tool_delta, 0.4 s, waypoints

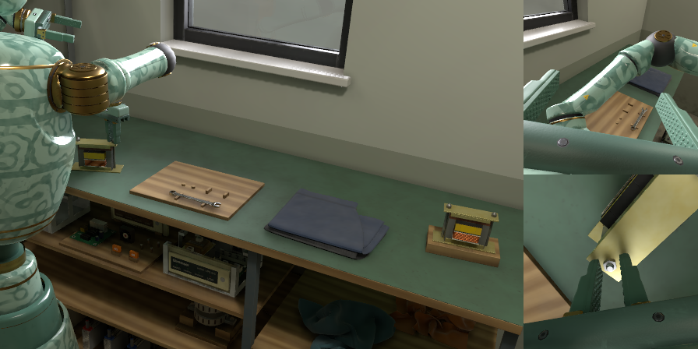R -438 706 1747, 1 100 1, -82 1 58, 21. L -515 343 1649, 97 18 13, 11 15 -98, 110. Base. Camera 815, 3 42 91, 100 -7 0

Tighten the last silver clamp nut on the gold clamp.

R500500500500500500479 L500500500 B500500500
